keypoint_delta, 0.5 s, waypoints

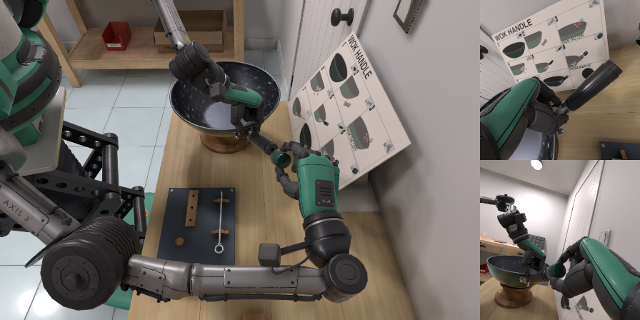R 75 409 324, -33 52 79, 22 -77 60, 13, tips 15 28 124, 16 67 125, 7 45 63, -11 43 56, -22 42 51. L 20 493 475, 9 98 -19, -92 1 -39, 0, tips 16 -36 123, 17 -55 125, 7 -45 63, -11 -43 56, -22 -42 51. Base. Camera 646, -1 78 62, 100 1 0

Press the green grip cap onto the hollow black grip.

R497512522502482513497501497t500507498i500492498m500500500r500499500l500500500 L500499501499500499499501499t503466482i506530483m500500500r500500500l500500500 B500500500
